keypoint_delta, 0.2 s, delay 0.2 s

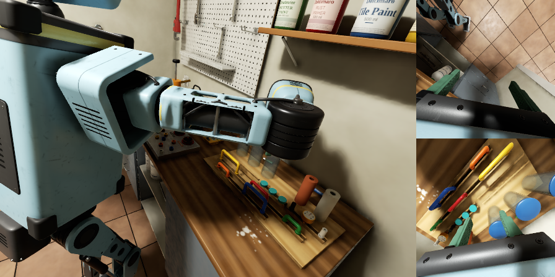R 266 370 619, 0 100 1, -3 -1 100, 60. L -689 337 915, 1 100 0, -91 1 42, 110. Base. Camera 538, 6 50 86, 99 -12 0

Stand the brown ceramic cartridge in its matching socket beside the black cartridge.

R589504430501500499501500499 L500500500 B500500500
